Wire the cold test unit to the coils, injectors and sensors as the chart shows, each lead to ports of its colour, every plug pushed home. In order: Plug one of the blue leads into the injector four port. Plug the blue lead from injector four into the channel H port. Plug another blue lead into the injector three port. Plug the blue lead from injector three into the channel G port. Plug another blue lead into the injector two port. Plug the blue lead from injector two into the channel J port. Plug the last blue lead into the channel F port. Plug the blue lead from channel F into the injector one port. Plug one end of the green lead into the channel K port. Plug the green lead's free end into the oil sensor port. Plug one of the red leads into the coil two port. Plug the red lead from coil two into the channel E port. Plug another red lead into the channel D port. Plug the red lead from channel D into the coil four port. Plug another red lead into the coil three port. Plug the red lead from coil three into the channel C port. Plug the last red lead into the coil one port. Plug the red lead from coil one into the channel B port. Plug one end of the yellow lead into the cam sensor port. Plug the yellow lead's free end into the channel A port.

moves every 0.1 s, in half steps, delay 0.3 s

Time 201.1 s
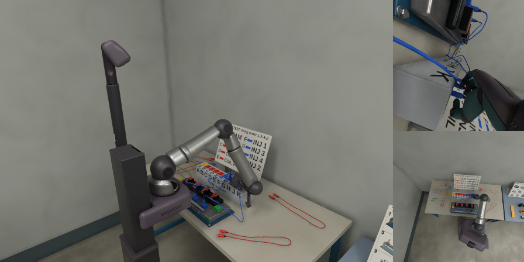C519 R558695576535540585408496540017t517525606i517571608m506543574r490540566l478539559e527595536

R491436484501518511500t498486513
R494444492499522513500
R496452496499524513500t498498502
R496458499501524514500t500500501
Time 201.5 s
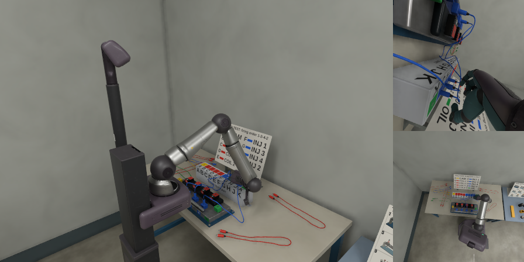C519 R556684570538541583411493544040t515511617i515588621m506543574r490540566l478539559e523584533

R494464500499524516500
R493468502499524516500t500499500
R492472503498524514500i499500500
R492476503498524514500
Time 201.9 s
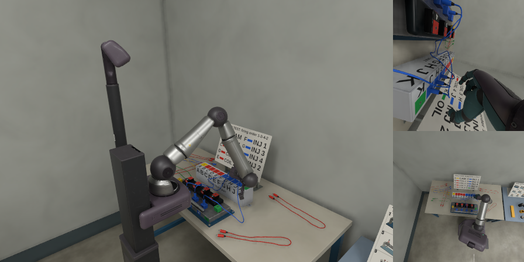C519 R556677569545545577418487556045t514506622i516589623m506543574r490540566l478539559e519576532

R493480505496524513500
R493482505496524513500
R493482507496524513500
R492482509496524513500
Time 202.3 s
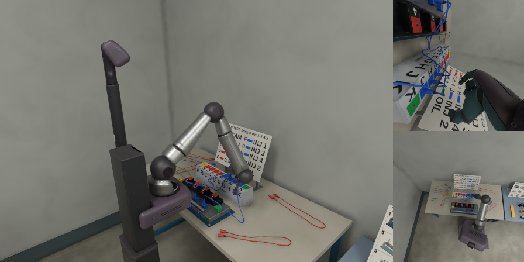C519 R555673570550549571426482565045t514506622i515589623m506543574r490540566l478539559e515572531

R495480512496522513500
R496478510495522512500
R498478511495522512500
R499474510496522510500
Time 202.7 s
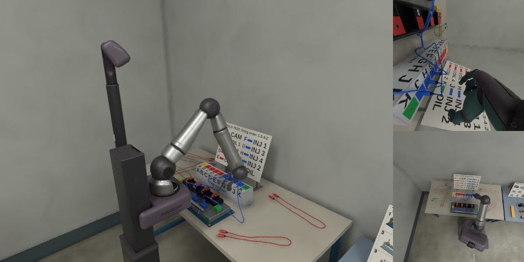C519 R554671571556555562438478576045t514506622i515589623m506543574r490540566l478539559e509565531

R499472510496522510500
R500470508498520511500
R500468508499520510500
R500466508499520510500
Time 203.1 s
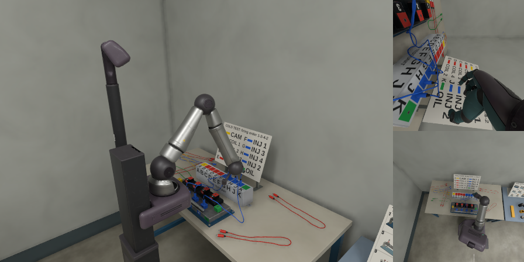C519 R554667573560560554449476583045t514506622i515589623m506543574r490540566l478539559e503560530

R502466507498520509500
R500468506498520509500
R499470504499520510500
R500472503499520510500
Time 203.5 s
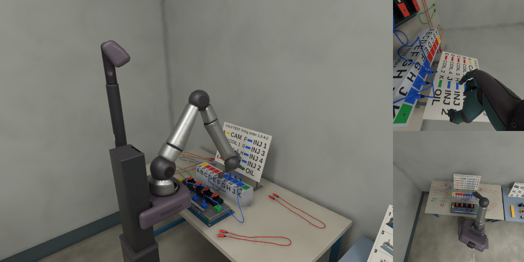C519 R555663574561563547459475588045t514506622i515589623m506543574r490540566l478539559e498556529

R499474501499520510500
R499476501500520508500
R497480500500518508500
R497484500500516508500
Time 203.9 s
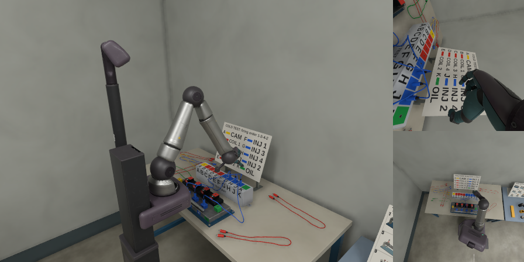C519 R555658575563568539472474592045t514506622i515589623m506543574r490540566l478539559e491551526

R499488499500514506500
R497492497500510506500
R498496496500506503500
hold
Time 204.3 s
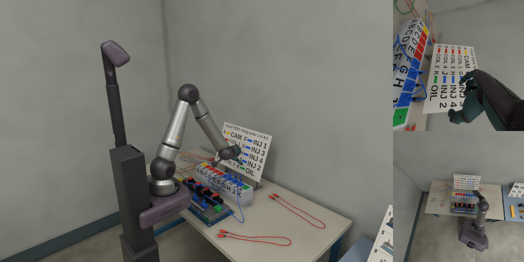C519 R555655575563571532482472594045t514505622i515589623m506543574r490540566l478539559e486548525

R499498499
hold
hold
hold
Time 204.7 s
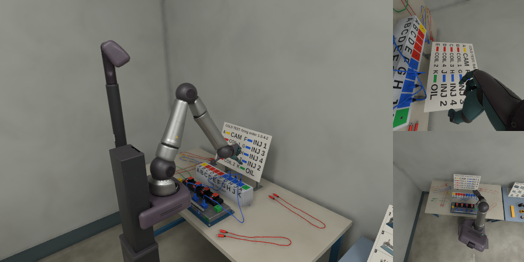C519 R555655575563572530486472595045t514506622i515589623m506543574r490540566l478539559e485548524

hold
B501505500
B504512500
B507521500
B510530500
B512538500
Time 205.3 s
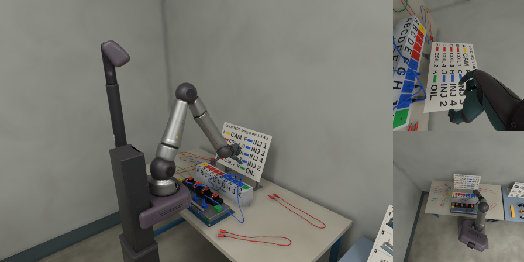C519 R554655577563572530486472595045t514505622i515589623m506543574r490540566l478539559e484548526

B515545500
B517550500
B518555500
B519560500
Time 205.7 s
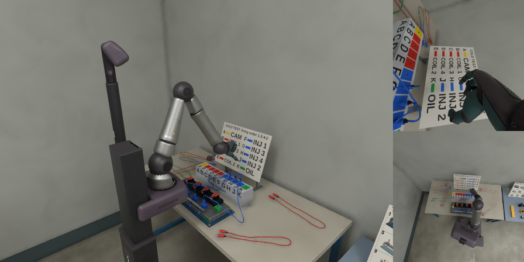C519 R550655590563572530486472595045t514505622i515589623m506543574r490540566l478539559e481548537

B521563500
B522565500
B522566500
B521566499
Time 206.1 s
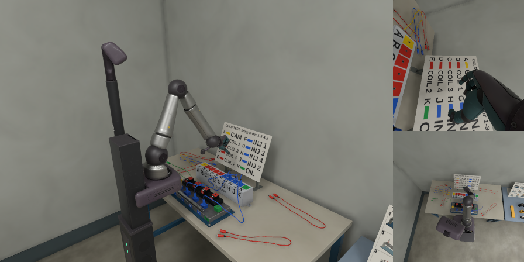C519 R540655618563572530486472595045t514505622i515589623m506543574r490540566l478539559e470548567

B520564500
B520561500
B519557500
B517553500
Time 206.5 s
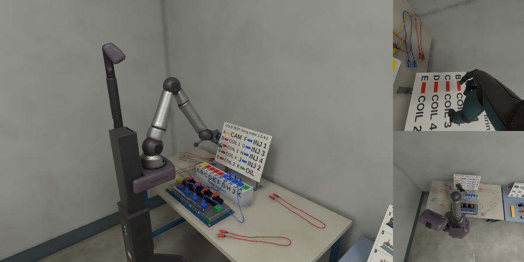C519 R530655647563572530486472595045t514505622i515589623m506543574r490540566l478539559e460548596

B515547500
R500498494 B513540500
B511532500
B508524500
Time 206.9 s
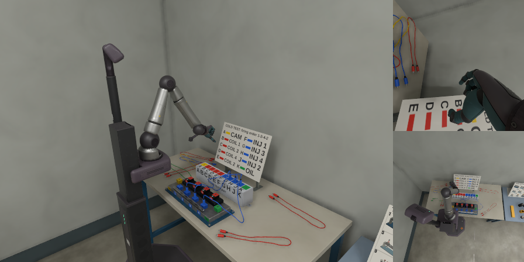C519 R522655670563572530486472595045t514505622i515589623m506543574r490540566l478539559e452548619

B505516500
hold
hold
hold
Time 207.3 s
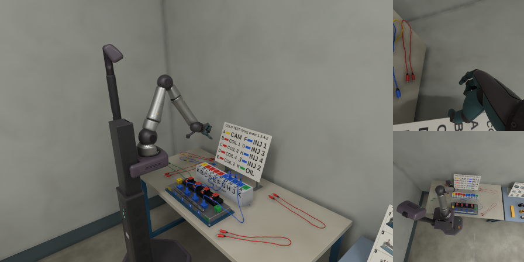C519 R518655681563572530486472595045t514505622i515589623m506543574r490540566l478539559e449548630

hold
hold
hold
hold
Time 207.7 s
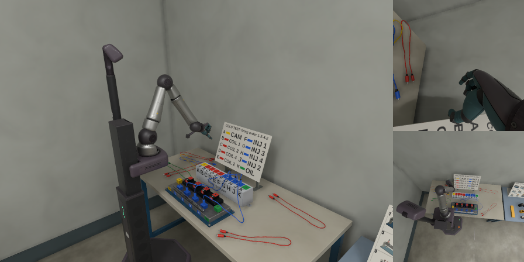C519 R518655681563572530486472595045t514505622i515589623m506543574r490540566l478539559e449548630

hold
R499502499503504500500
R499506499506508503500
R497512503511516502500
R496518504517524505500
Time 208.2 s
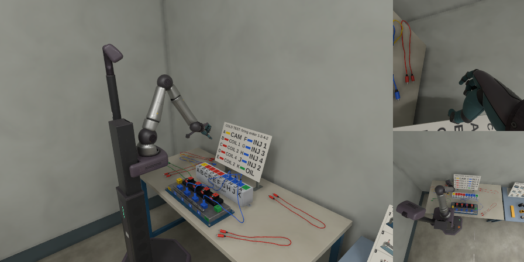C519 R518655681563572530486472595045t514505622i515589623m506543574r490540566l478539559e448548630

R496524507523534504500
R496530507526540507500
R496534507529544507500
R496534504530544505500
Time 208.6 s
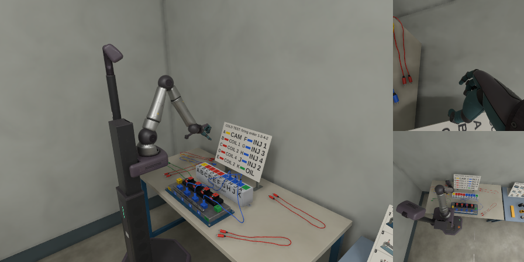C519 R518657682564571529498464593045t514505622i515589623m506543574r490540566l478539559e450550634

R496536504530546505500
R496534504530546503500
R496534507531546504500
R496534507530546505500
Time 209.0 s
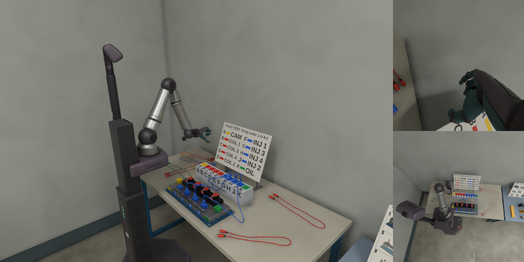C519 R517663684568569524521450584045t514505622i515589623m506543574r490540566l478539559e454555642

R496532507530546505500
R495532506530548505500
R493532507530548505500
R493532507531548504500
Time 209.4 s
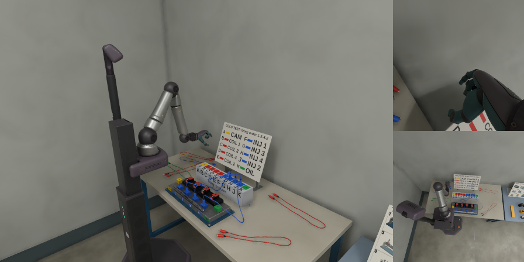C519 R517668685571568518542438566045t514505622i515589623m506543574r490540566l478539559e456563651

R495532509533548505500
R496532507533548505500
R496532507532546507500
R496530507532546507500
